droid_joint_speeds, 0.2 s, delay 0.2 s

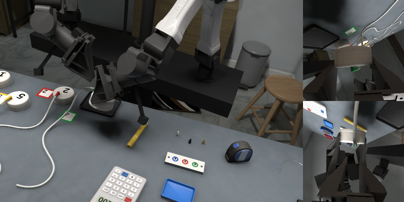R joints 29 19 102 25 36 -70, 398 15 171, -10 86 -50, -92 -27 -28, 27. L joints 20 14 122 9 41 -70, 408 62 115, 9 -84 -54, 94 -11 33, 72. Camera 986 409 669, -74 -24 -63, -40 91 12

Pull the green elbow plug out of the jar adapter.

[0.06, 0.11, 0.03, -0.25, 0.00, 0.11, 0.64, 0.00, 0.00, 0.00, 0.00, 0.00, 0.00, 0.12]
